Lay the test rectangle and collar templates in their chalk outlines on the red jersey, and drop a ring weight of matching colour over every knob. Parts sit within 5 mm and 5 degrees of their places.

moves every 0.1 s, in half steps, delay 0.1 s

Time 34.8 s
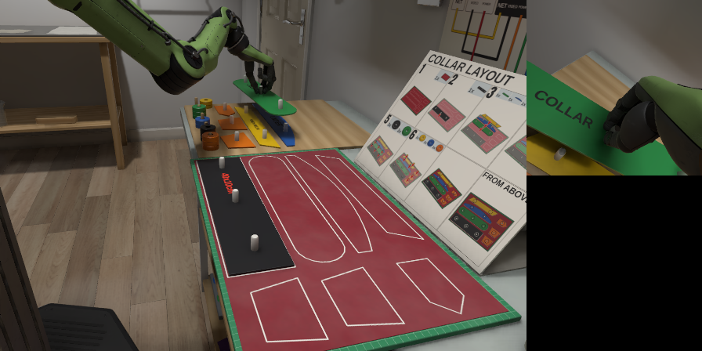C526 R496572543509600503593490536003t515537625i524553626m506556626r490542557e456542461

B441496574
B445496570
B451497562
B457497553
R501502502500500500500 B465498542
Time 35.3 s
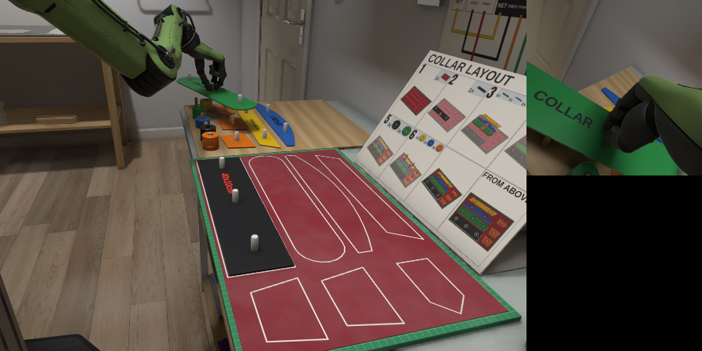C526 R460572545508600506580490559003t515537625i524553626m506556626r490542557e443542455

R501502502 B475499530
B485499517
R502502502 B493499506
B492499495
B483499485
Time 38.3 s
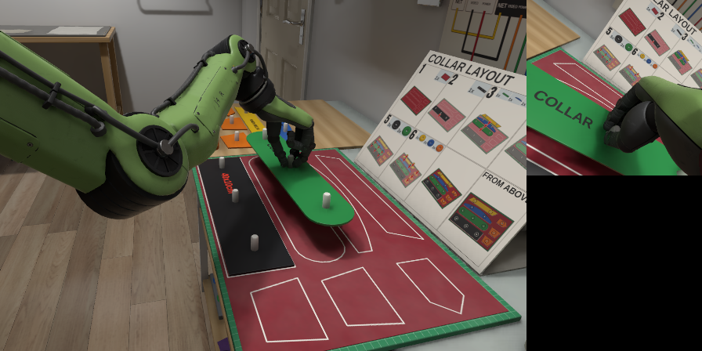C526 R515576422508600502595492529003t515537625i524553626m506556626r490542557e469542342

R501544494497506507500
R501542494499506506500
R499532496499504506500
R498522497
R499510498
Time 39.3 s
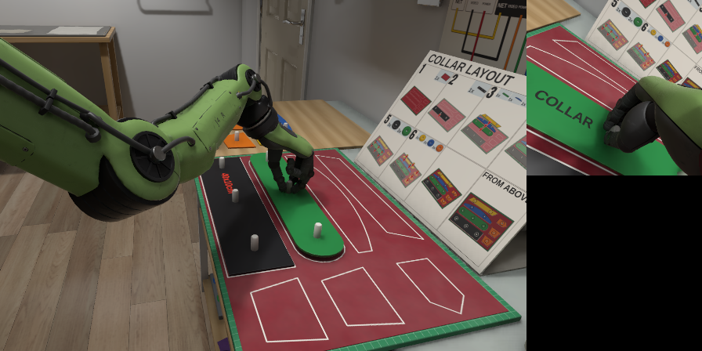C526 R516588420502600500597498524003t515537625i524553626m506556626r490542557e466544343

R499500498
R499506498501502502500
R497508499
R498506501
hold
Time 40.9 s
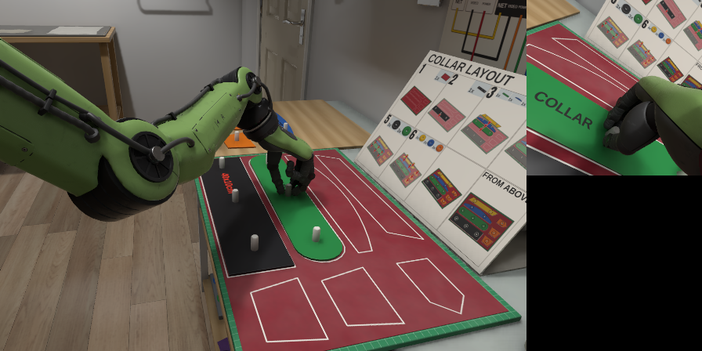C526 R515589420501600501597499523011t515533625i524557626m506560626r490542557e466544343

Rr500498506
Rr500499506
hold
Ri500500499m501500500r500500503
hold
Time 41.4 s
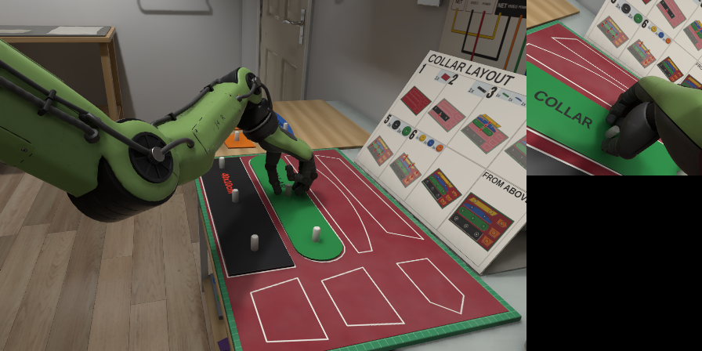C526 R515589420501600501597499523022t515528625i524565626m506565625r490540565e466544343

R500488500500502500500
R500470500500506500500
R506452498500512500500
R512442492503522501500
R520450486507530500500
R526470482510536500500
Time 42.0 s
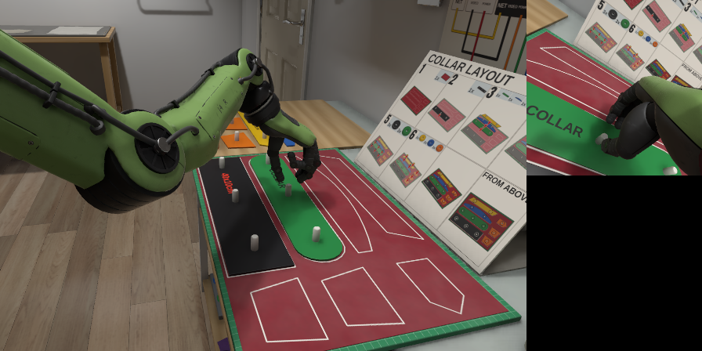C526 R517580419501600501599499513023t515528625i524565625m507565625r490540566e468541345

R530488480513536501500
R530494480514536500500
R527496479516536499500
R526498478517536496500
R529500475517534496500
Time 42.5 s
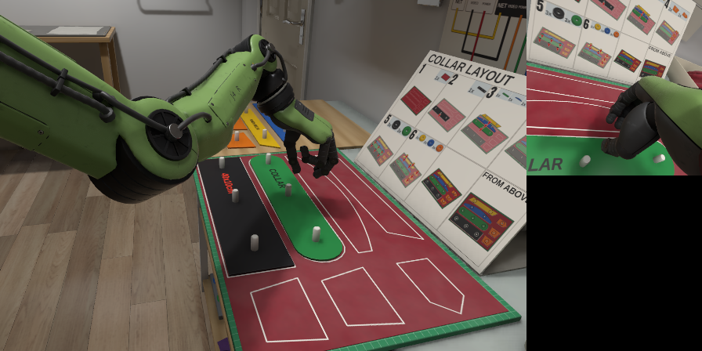C526 R524576415503599513598500480023t515528625i524565625m507565625r490540566e471538344

R532500476517534493500
R537500472517532493500
R542502469516532492500
R548502467514530493500
R548504467507526495500
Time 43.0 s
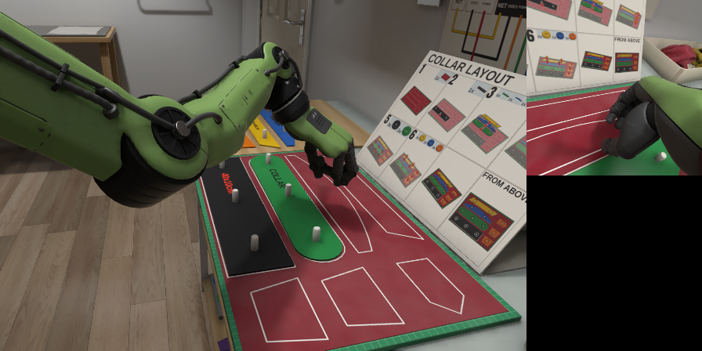C526 R534576408515595526587500451023t515528625i524565625m507565625r490540566e474537340

R536502475502516499500
R517500489
R503498498
R499498498500500500500
hold
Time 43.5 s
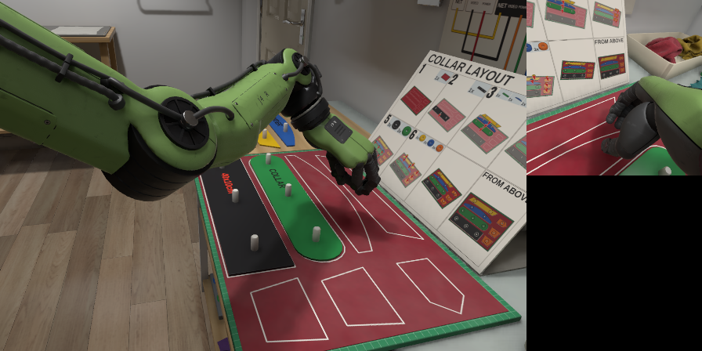C526 R542576404520594527580500440023t515528625i524565625m507565625r490540566e476535340

B504500505
B515500519
R498500504 B528501536
B535501545
R496504509 B532501539
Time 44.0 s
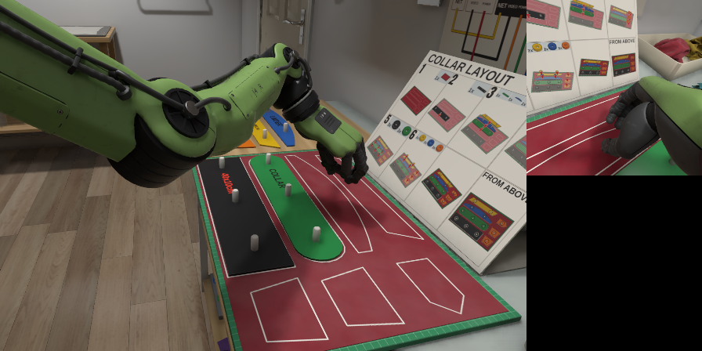C526 R537576417519594529583501444023t515528625i524565625m507565625r490540566e475535351

B519500523
R502494490502500499500 B510500508
R504492487 B512500501
R501498497 B525500502
B539500505
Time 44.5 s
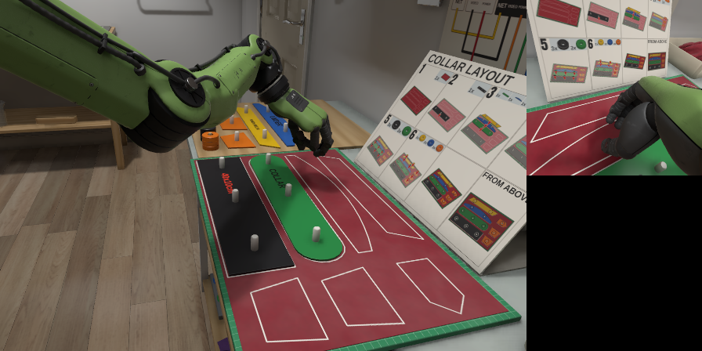C526 R528575441517594530587500451023t515528625i524565625m507565625r490540566e471535370

B550500507
B558501509
B563501510
B564501508
B562500507
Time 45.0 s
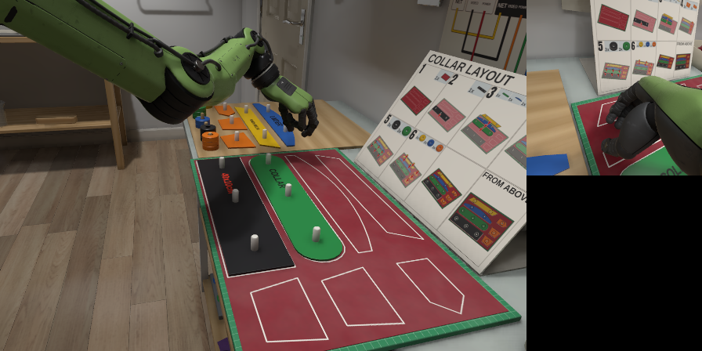C526 R523576474516594531589500454023t515528625i524565625m507565625r490540566e469535400

R500500500 B557500507
B550500507
B539500507
B527500505
B514500503
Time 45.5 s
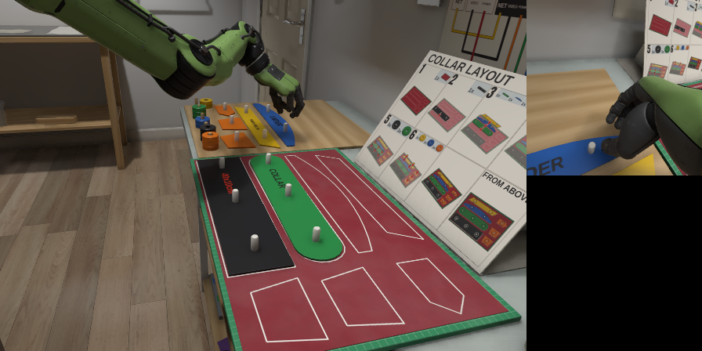C526 R518577507515594530590500456023t515528625i524565625m507565625r490540566e465535431

hold
hold
hold
hold
hold
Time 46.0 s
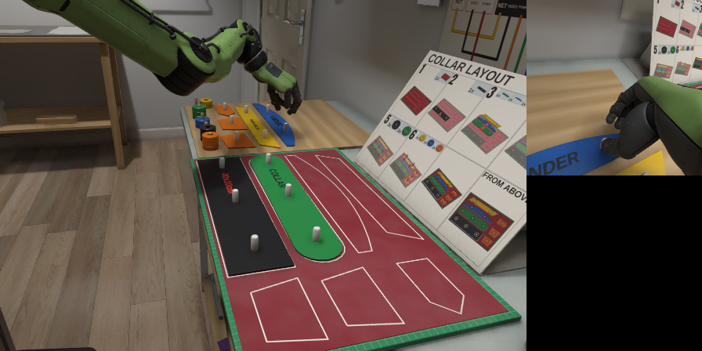C526 R517576510515594531590500456023t515528625i524565625m507565625r490540566e465535435

hold
hold
R504518500500496500500
R508538503500490500500
R505552502500486500500
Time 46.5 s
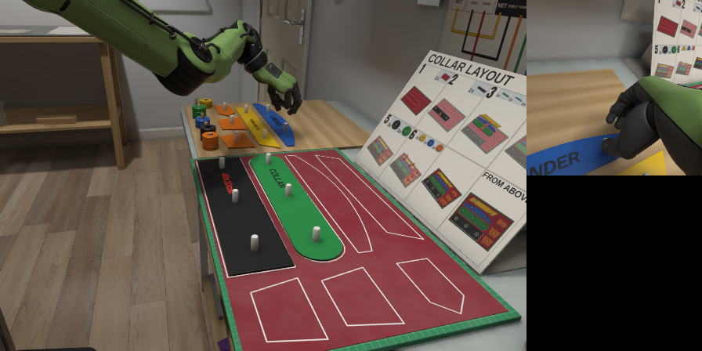C526 R517577511515594531590500457023t515528625i524565625m507565625r490540566e465535435

R503552501500486500500
R501542497500488500500
R500528500500492500500
R500514500
hold
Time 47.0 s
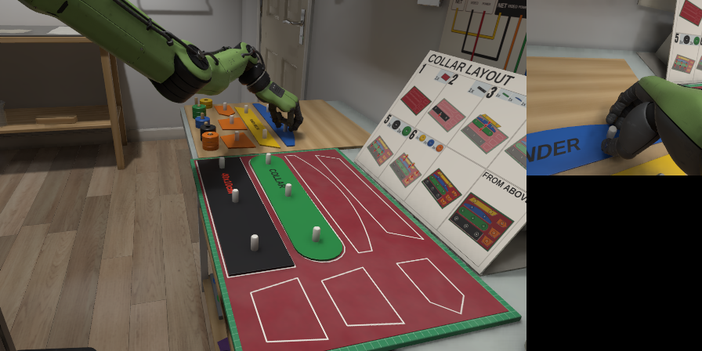C526 R518589511511594532594500467023t515528625i524565625m507565625r490540566e463538434

hold
Rt500507499i500496500m500496500
hold
Rm500496500
R498502501t500504500i500496500m500496500
Ri500496500m500496500
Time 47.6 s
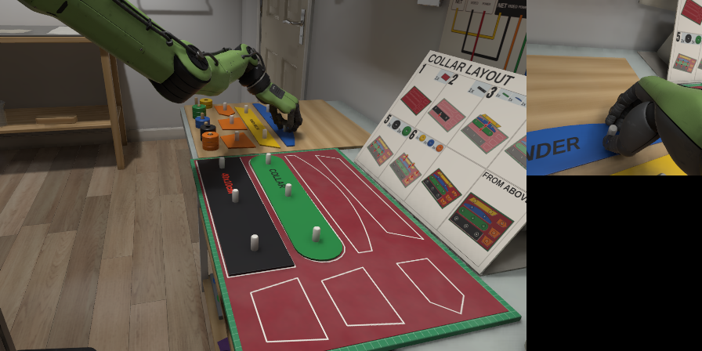C526 R518590511511594532595500467013t515534624i524562625m507561625r490540566e463538434

Rt500503500i500496500
Rt500504500i500496500m499496501
Rt500499500i500496500m499498501
Ri500496500m500501500
Ri500495500
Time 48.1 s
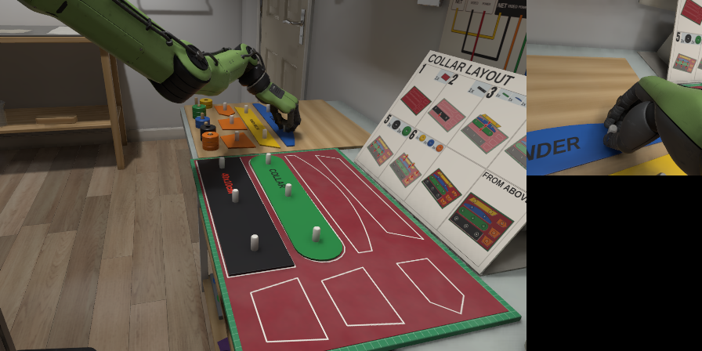C526 R518589511511594532595500468006t515536625i524556625m506558626r490540566e463538434

Rt500502500i500499500m500499500
Rt500507499i499498499m500497500r500500499
Rt501511497i498497498m500495499r500500497
Rt501512496i498495498m499494498
R500498500r500500497
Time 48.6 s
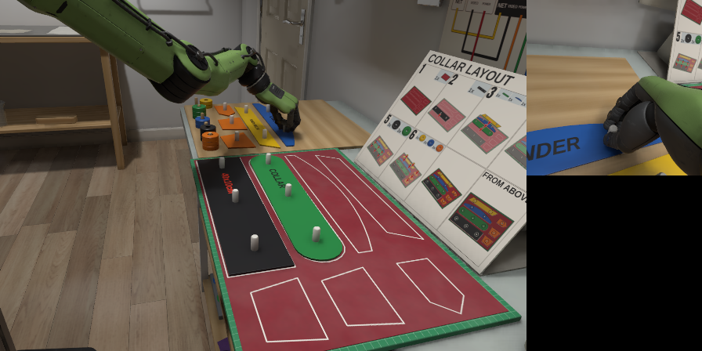C526 R518590511511594532595500468004t515536625i524554625m507557625r490540564e463538434

R500490500500502500500t501512496i499494498m499494498r500500497
R500478500501504497500
R499464503r500500497
R498454501500502496500
R498446501501500493500t501512496i499495498r500501497
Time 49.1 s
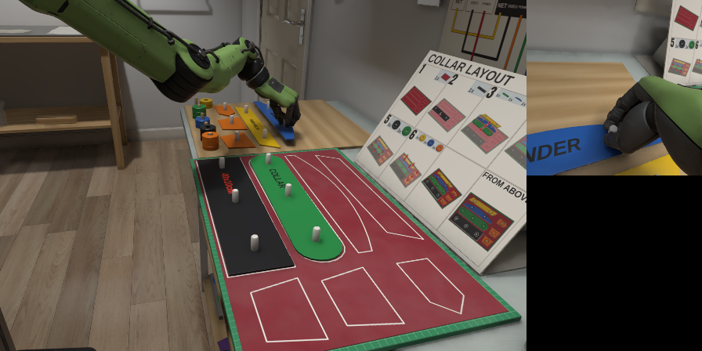C526 R518584511513594532594499466003t515536624i524554625m506556625r490540560e464537433

R498444501501500493500
R498444501499500494500
R500448500500500496500i499496498r500501498
R498460501501502497500
R498472501
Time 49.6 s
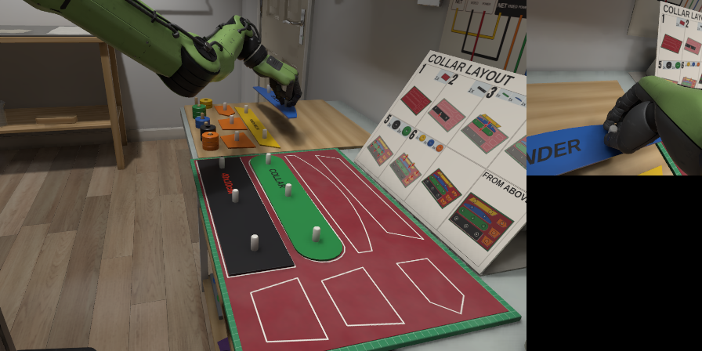C526 R518570511519593532594493465003t515537624i524553625m506556625r490542557e468534432

hold
R500498500500500500500
hold
hold
R489500509502494499500
R477500518502486499500i499496499m500493497r500501500
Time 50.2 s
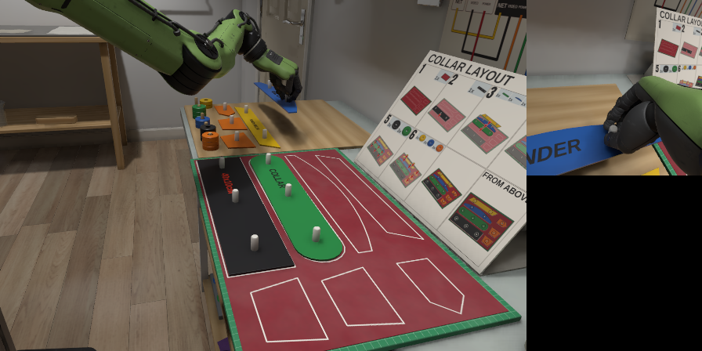C526 R518568511519593532593493465003t515537624i524554625m506556625r490542556e468533432

R466500528504478498500
R458500533507472495500
R449502539509466496500
R445506543509464496500
R444508546506464498500
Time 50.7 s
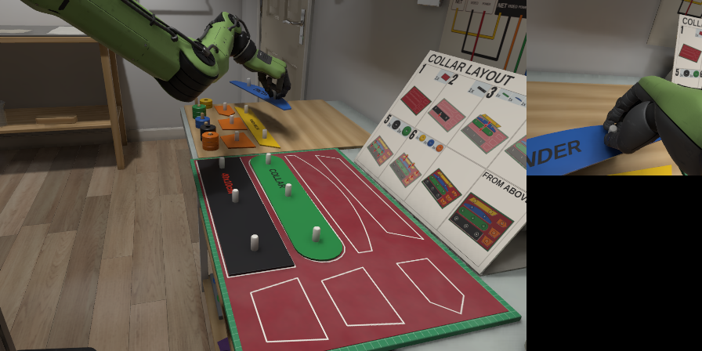C526 R509568518514591539598491485003t515536624i524554625m506556625r490543556e467536430

R447512545504468498500
R459514537503476501500
R474516525501484502500
hold
R494504502
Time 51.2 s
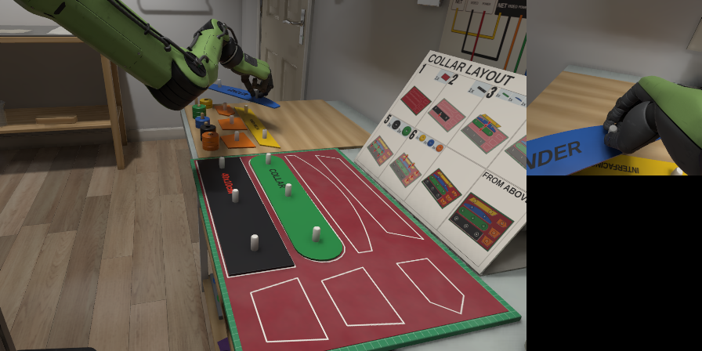C526 R497571528505590544599490510003t515536624i524553625m506556625r490543556e462541431

R498500501
hold
B499500499
B493500492
B482500478
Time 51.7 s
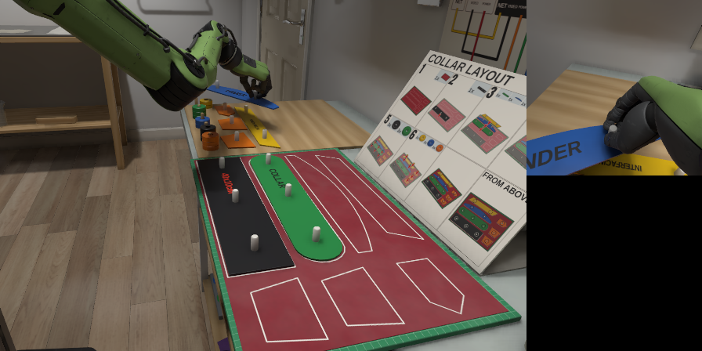C526 R496572528504590544599490511003t515536624i524553625m506556625r490543556e462541431

R502496495 B470501461
R504494489 B459502447
B450503437
R498498497 B445503431
B443504428
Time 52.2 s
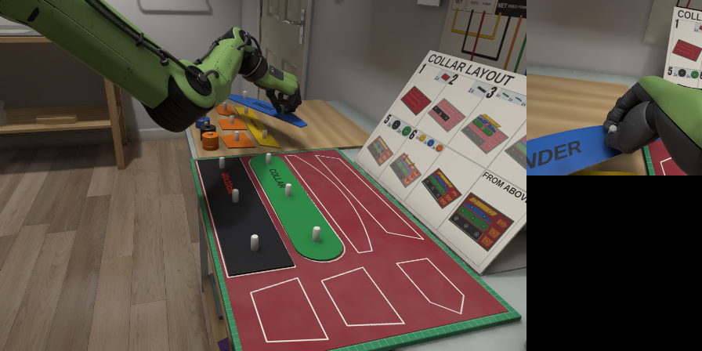C526 R518572490511590542599490495003t515536624i524553625m506556625r490543556e469541398

R497498500 B443504429
B447503435
B454503445
R497500506500500500500 B464502455
B475501469
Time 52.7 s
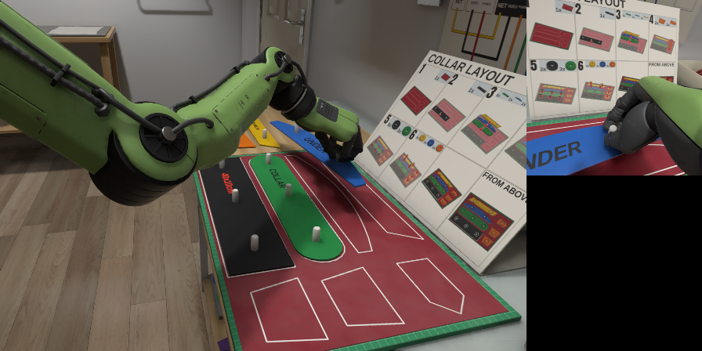C526 R540572419522590539595490471003t514537624i524553625m506556625r490543556e470541343

R499502507 B488501486
R498500509i499497499m500492496
hold
hold
hold
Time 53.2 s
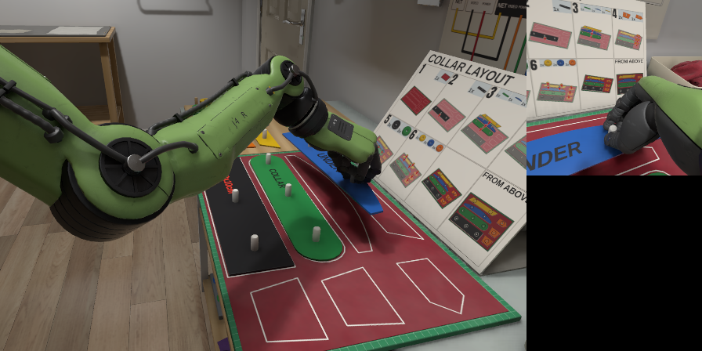C526 R542572404523590537593490465003t515536624i524553625m506556625r490543556e468541331

R500498497
hold
hold
hold
hold
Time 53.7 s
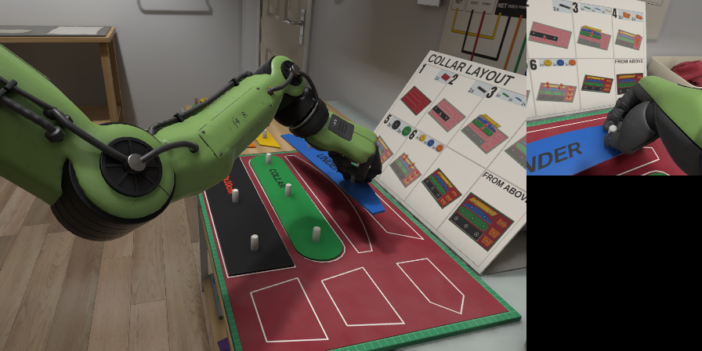C526 R542572403523590537593490465003t514536624i524553625m507556625r490543556e468541331

R500510500502502501500
R502524501502502504500
R500536503502504507500
R499542502502506510500
R498546499502506510500
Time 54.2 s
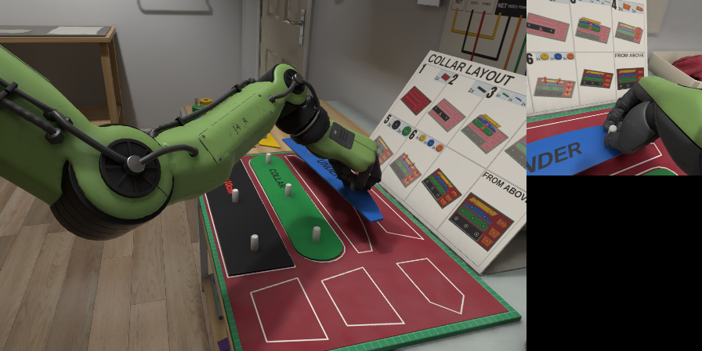C526 R542576403522590538593493464003t514536624i524553625m507556625r490543556e467542332

R498544499504506508500t503512496i499498499m499491496
R497536500502504507500
R497524500502502504500
R499512502
hold
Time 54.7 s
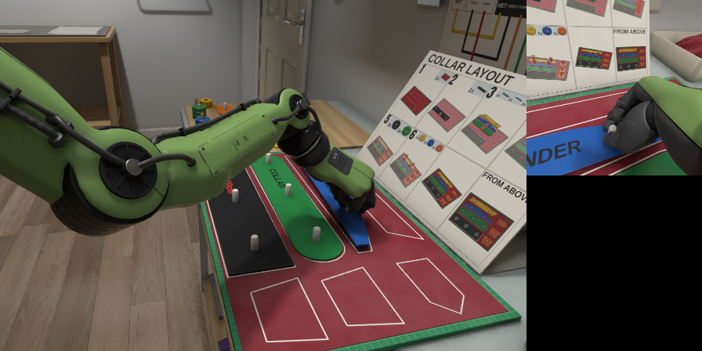C526 R542587403517591538591500459004t515536624i524554625m506556625r490543556e465543335

hold
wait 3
R499498502
hold
hold
hold
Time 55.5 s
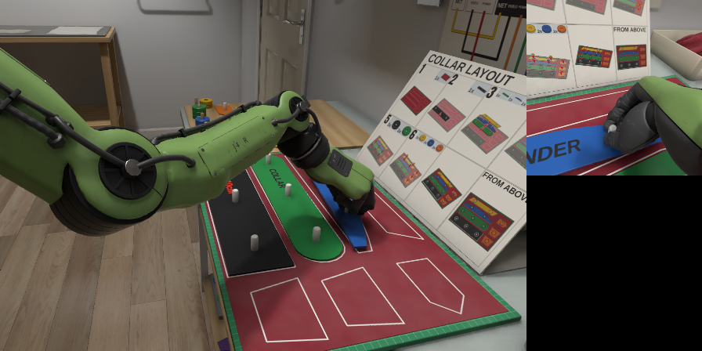C526 R542587403517591538591500459004t516536624i524554625m506556625r490543556e465543336

R499502502500498500500t501512496
R499504502500494497500
R499504502501492496500
R499502502501492496500
R499502502501492496500
R499502502501492496500
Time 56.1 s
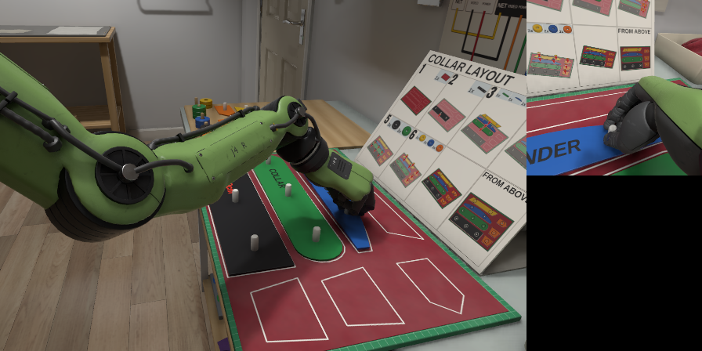C526 R542588403517590539594497465004t515536624i524554625m506556625r490543556e464544334

R499502502
R499504502
hold
hold
hold
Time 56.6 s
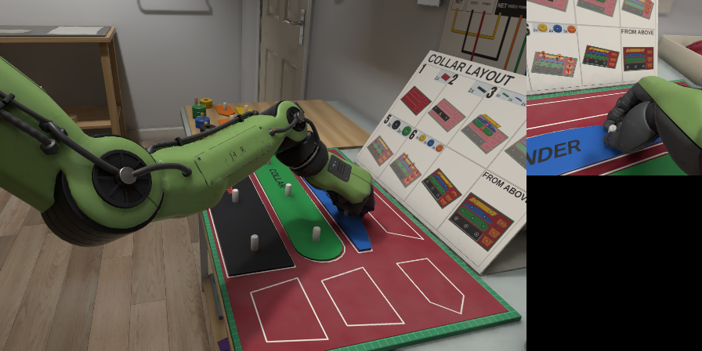C526 R542589403518590540594496467004t515536624i524554625m506556625r490543556e464544333

R500500500499500502500t500506498i500499499m500496498
Rt499500500i500499500m500499500
R499500502500500500500t500498500i500502500m500502500
Rt500497500i500503500m500503500
Rt500497500i500504500m500504500
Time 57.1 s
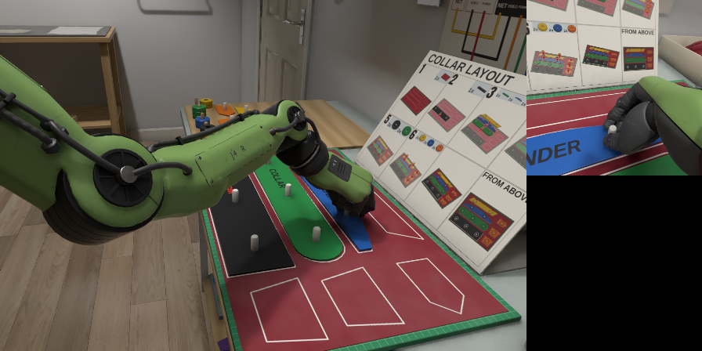C526 R542589403517590539594496467007t515534625i524555625m506557625r490543556e464544333

Rt500493500i500509500m500508500r500499502
Rt500495500i500508500m500506500r500499505
Rr500499505
Rr500499506
Rm500501501r500499505
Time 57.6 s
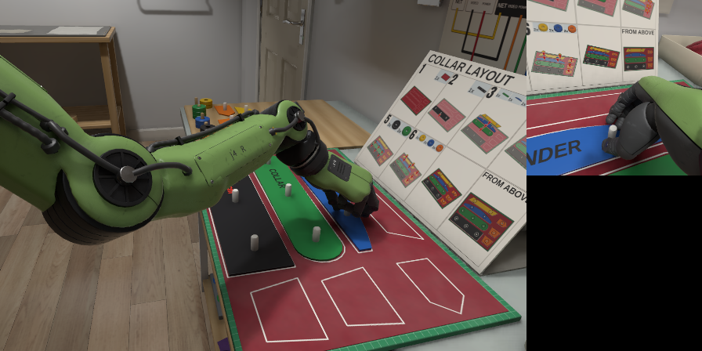C526 R542589404517590539594496467021t515528625i524565625m506565625r490542561e464544333

R498490499500502500500r500499504
R498474499500506500500
R501454496500512500500
R500434487500518500500r500500501
R500438472499526502500
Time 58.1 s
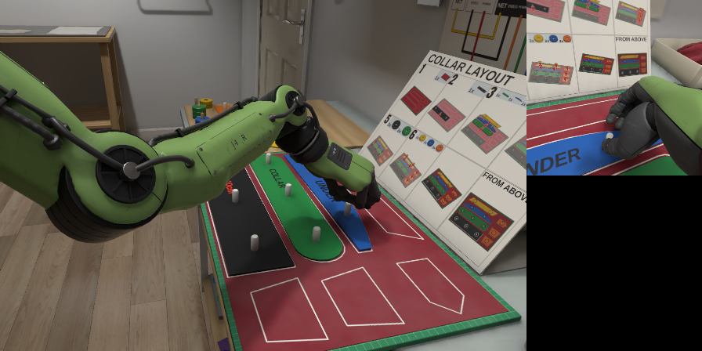C526 R542582403520590538592496461022t515528625i524565625m506566626r490541565e465543333

R502464454496532505500
R504486446495534506500
R505496444494534508500
R505498447496534507500
R504500449496536507500
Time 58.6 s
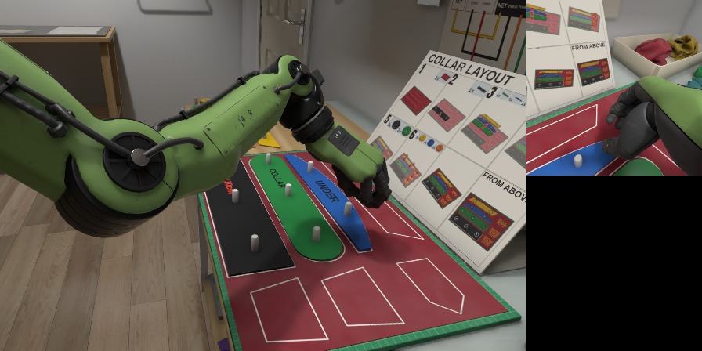C526 R543575390525592528577499436022t515528625i524565625m506566626r490541566e469540331

R503504450498536506500
R504506451499534504500
R503506456497530503500
R503504466499524502500
R501502480500516500500
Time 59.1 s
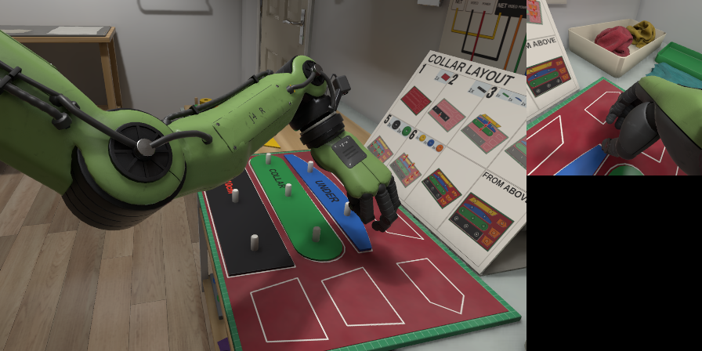C526 R544576377529594519554500416022t515528625i524565625m506566626r490541566e471538331

R499500492
hold
hold
hold
B502500504
B507500514
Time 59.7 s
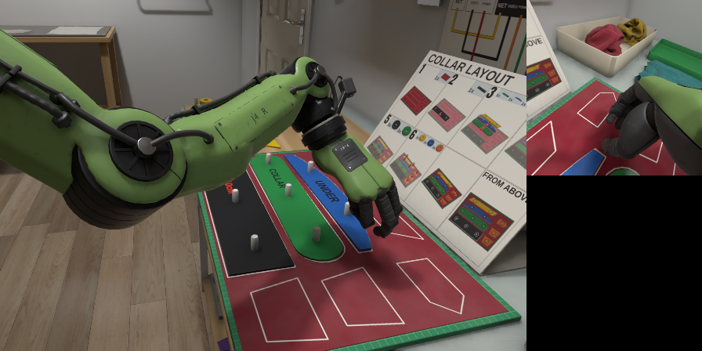C526 R544576375530594518550500413022t515528625i524565625m506566626r490541566e471537331

B514500527
B522501538
R499500507 B528501547
B533501553
B536501559
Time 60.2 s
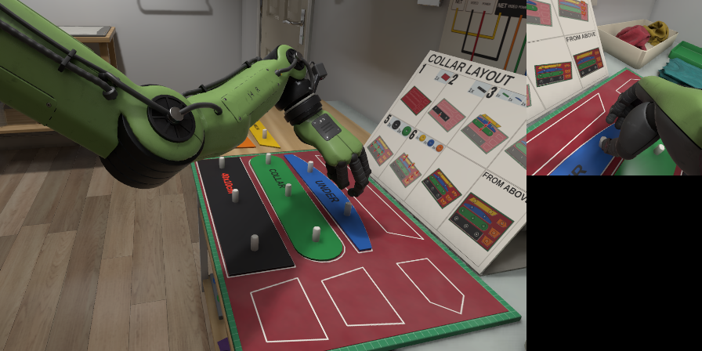C526 R538576409527594522562501421022t515528625i524565625m506566626r490541566e472537355

B538501564
B537501566
R498500501 B535501564
B531501558
B526500548
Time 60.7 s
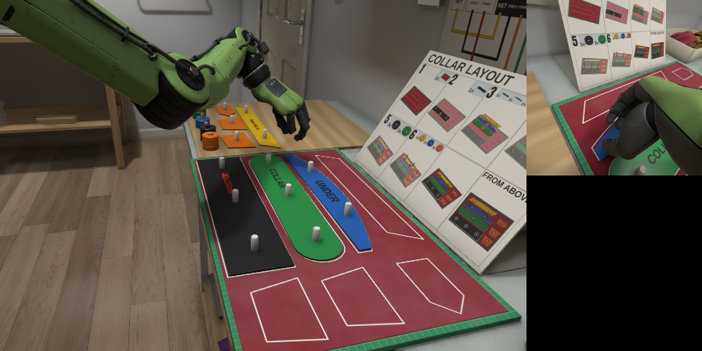C526 R517577471520594527579500439022t515528625i524565625m506566626r490541566e466537402

B519500536
B512500523
R503498497 B505499511
R502498495
hold
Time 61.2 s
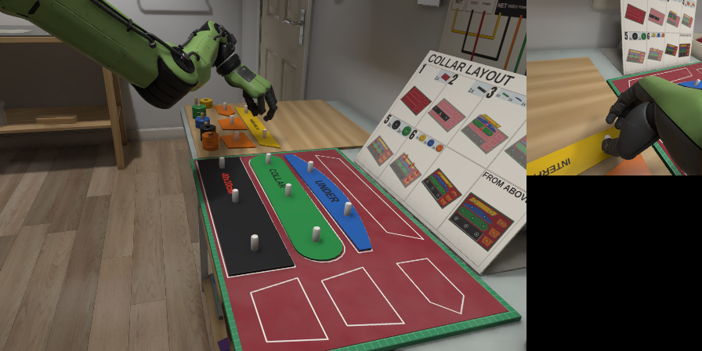C526 R501576497517594529586500449022t515528625i524565625m506566626r490541566e459537423

hold
hold
hold
R500500500
hold
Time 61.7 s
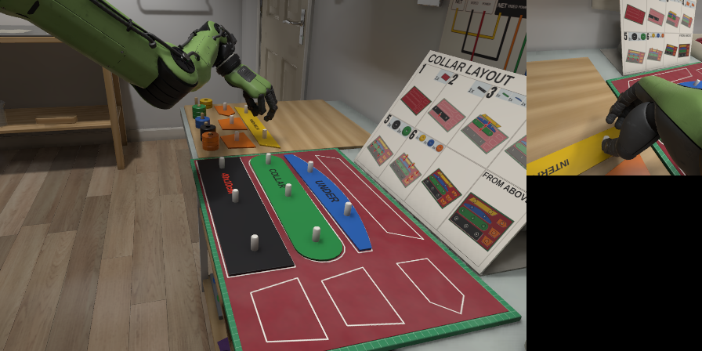C526 R501576497517594530586500449022t515528625i524565625m506566626r490541566e459537422

hold
R506512500500498500500 B500500500
R513524500
R512534498500494500500
R506536500500490500500
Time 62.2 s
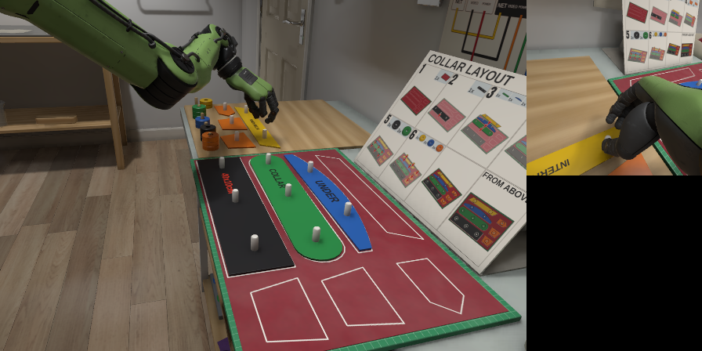C526 R502579497517594530587500450022t515528625i524565625m506566626r490541566e459537422

R502536499500490500500
R500534500500490500500
R499530498500490500500
R499522498500492500500
R498512501
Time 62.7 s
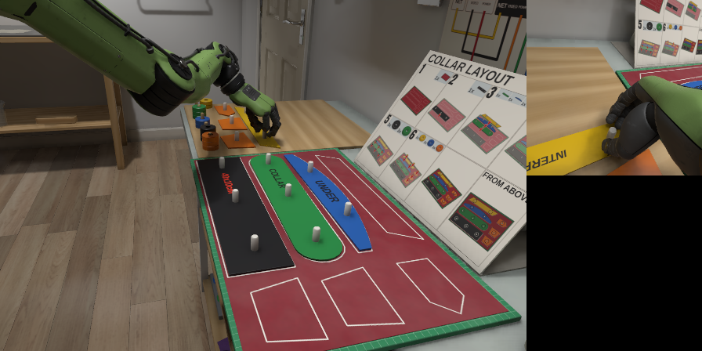C526 R503588497514594531591500458022t515528625i524565625m506566626r490541566e458540420

R498504501500498500500
hold
hold
Rt500505500i500496500m500496500
Rt500506500m500495500
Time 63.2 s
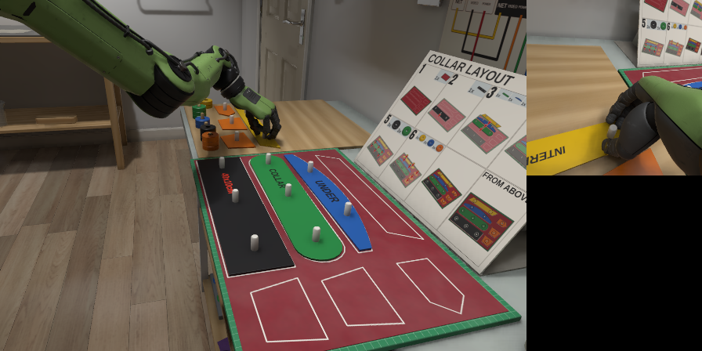C526 R503589497514594531592500460022t515528625i524565625m506565625r490541566e458540419

Ri500495500m500495500
Rt500505500i500495500m500495500
Rt500505500i500495500m500495500
Rt500505500i500495500
Ri500495500m500496500
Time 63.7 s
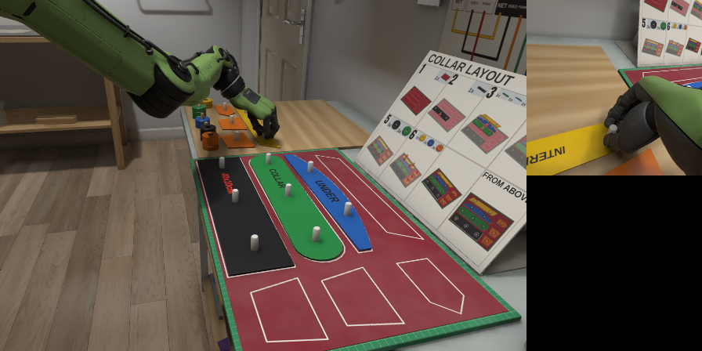C526 R503589497514594531592500460007t515536625i524558625m506558625r490541566e458540419

Rt500500499i500495500m500501500
Rt500505498i499498499m500499499
Rt501510496i499498498m500497498r500500498
Rt501514496i498497498m499495498r500500497
Ri499496498
